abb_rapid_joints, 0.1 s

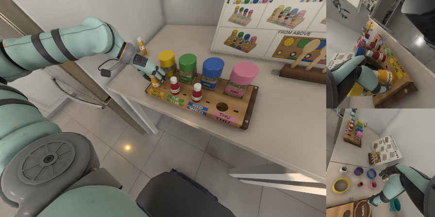R joints 127 101 -68 58 -108 133 85, 505 -503 1091, 0 0 -100, 68 74 0, 64, tips 12 1 105, 18 78 105, 4 78 105. L joints 87 114 -63 127 145 -54 -45, 469 282 862, 24 2 -97, -17 98 -2, 38, tips 11 -14 104, 18 -65 105, 3 -64 105. Torso joints 79. Base. Head 33 40. Camera 253 46 1149, 35 42 -84, 51 -84 -20
T_ROB_R: MoveAbsJ [127.0,100.6,-67.7,58.1,-108.2,133.3,84.9], vmax, fine, tool0;
T_ROB_R: g_MoveTo 64.0;
T_ROB_R: Set_thumb [12.3,1.1,104.8];
T_ROB_R: Set_index [18.3,77.7,105.5];
T_ROB_R: Set_middle [3.8,77.8,105.2];
T_ROB_L: MoveAbsJ [86.7,114.1,-63.3,126.6,145.0,-54.3,-45.4], vmax, fine, tool0;
T_ROB_L: g_MoveTo 38.4;
T_ROB_L: Set_thumb [11.5,-13.8,104.0];
T_ROB_L: Set_index [17.7,-65.4,105.4];
T_ROB_L: Set_middle [2.8,-64.1,105.2];
Set_torso [79.3];
Set_base [0.0,0.0,0.0];
Set_head [33.1,40.2];

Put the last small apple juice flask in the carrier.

T_ROB_R: g_MoveTo 64.1;
T_ROB_R: Set_thumb [11.8,1.3,104.8];
T_ROB_R: Set_index [18.4,77.9,105.4];
T_ROB_L: g_MoveTo 40.8;
T_ROB_L: Set_thumb [11.8,-12.1,104.5];
T_ROB_L: Set_index [17.7,-65.9,105.2];
T_ROB_L: Set_middle [2.8,-65.7,105.1];
Set_base [-0.2,-0.1,0.0];
